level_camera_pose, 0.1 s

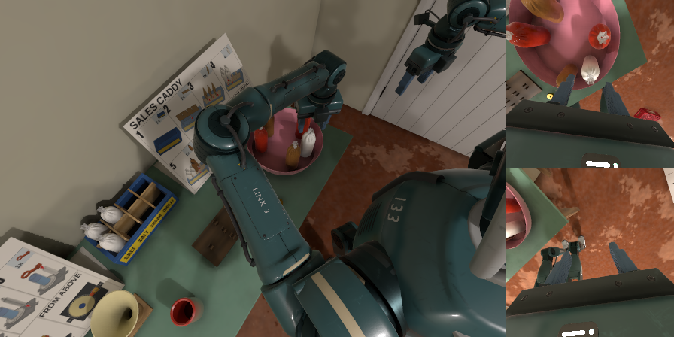R 410 531 513, -1 100 1, 87 0 49, 70. L 142 604 434, 0 100 0, 99 0 13, 55. Base. Camera 762, -5 89 45, 100 5 0
R602633378499600501587500549070 L535651358500600500599500513055 B500500500

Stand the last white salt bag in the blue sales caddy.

L535653359500600500599500513055
